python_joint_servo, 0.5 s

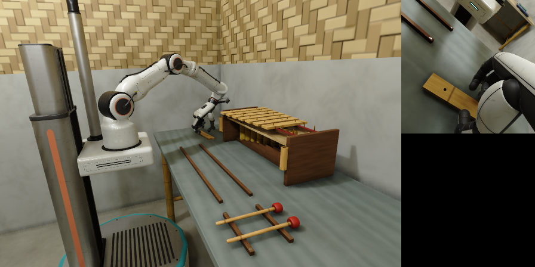R joints -28 57 62 -28 118 158, 544 290 18, 0 0 -100, -99 -14 0, 29, tips 23 31 155, 24 101 157, 9 62 105, -14 57 94, -30 55 85. Torso joints 417. Base. Camera 111 -1031 434, 28 91 -29, 95 -31 -4
arm.servo_j([-0.492, 0.996, 1.088, -0.481, 2.057, 2.754])
arm.gripper.move(0.029)
arm.move_thumb(0.023, 0.031, 0.155)
arm.move_index(0.024, 0.101, 0.157)
arm.move_middle(0.009, 0.062, 0.105)
arm.move_ring(-0.014, 0.057, 0.094)
arm.move_little(-0.030, 0.055, 0.085)
torso.move(0.417)
base.move(0.000, 0.000, 0.000)

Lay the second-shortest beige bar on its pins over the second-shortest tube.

arm.servo_j([-0.491, 1.008, 1.091, -0.470, 2.035, 2.762])
arm.gripper.move(0.028)
arm.move_thumb(0.023, 0.032, 0.155)
arm.move_little(-0.029, 0.055, 0.084)
